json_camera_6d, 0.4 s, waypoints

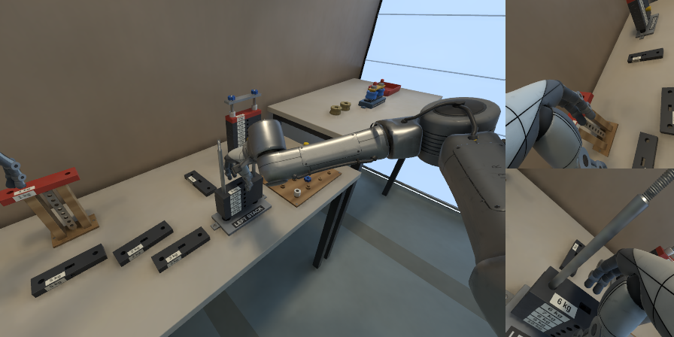R -42 40 683, 4 75 66, -64 -49 59, 62, tips 12 12 134, 26 90 135, 7 90 136, -11 43 71. L -496 51 419, -2 81 58, 0 58 -81, 62, tips 12 -12 134, 26 -90 136, 7 -90 135, -11 -44 71. Base. Head -11 36. Camera 571, 0 -81 -59
{"right": {"position": [-0.042, 0.040, 0.683], "rotation": [-0.770, 0.444, -0.458, -0.637, -0.493, 0.592], "gripper": 0.062, "thumb": [0.012, 0.012, 0.134], "index": [0.026, 0.090, 0.135], "middle": [0.007, 0.090, 0.136], "ring": [-0.011, 0.043, 0.071]}, "left": {"position": [-0.496, 0.051, 0.419], "rotation": [1.000, 0.017, 0.017, 0.004, 0.580, -0.815], "gripper": 0.062, "thumb": [0.012, -0.012, 0.134], "index": [0.026, -0.090, 0.136], "middle": [0.007, -0.090, 0.135], "ring": [-0.011, -0.044, 0.071]}, "base": [0.000, 0.000, 0.000], "head": [-0.191, 0.625]}

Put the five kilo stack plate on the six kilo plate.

{"right": {"position": [-0.014, 0.019, 0.631], "rotation": [-0.775, 0.437, -0.457, -0.631, -0.490, 0.602], "gripper": 0.061, "thumb": [0.012, 0.011, 0.134], "index": [0.026, 0.090, 0.135], "middle": [0.007, 0.089, 0.136], "ring": [-0.011, 0.044, 0.071]}, "left": {"position": [-0.493, 0.113, 0.467], "rotation": [0.952, -0.137, 0.275, 0.304, 0.559, -0.772], "gripper": 0.062, "thumb": [0.012, -0.012, 0.134], "index": [0.026, -0.090, 0.136], "middle": [0.007, -0.090, 0.135], "ring": [-0.011, -0.043, 0.070]}, "base": [0.000, 0.000, 0.000], "head": [-0.191, 0.625]}
